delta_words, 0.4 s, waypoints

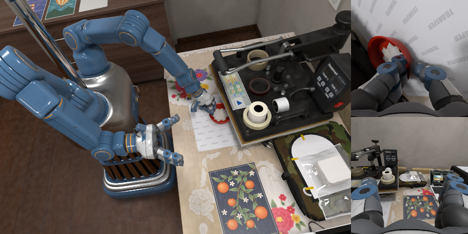R -101 673 347, 100 7 7, 7 -1 -100, 115, tips 0 -72 116, 15 70 117, -15 70 117. L 15 1022 675, 41 89 -19, -81 46 38, 1, tips 0 12 116, 15 -11 121, -15 -11 121. Camera 1053, -12 84 53, 99 15 0

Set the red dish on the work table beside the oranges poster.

R right 0 L left 16 up 24 away 7 tipnear 1 tipright 1 close 1t500492495i500510495m500509496
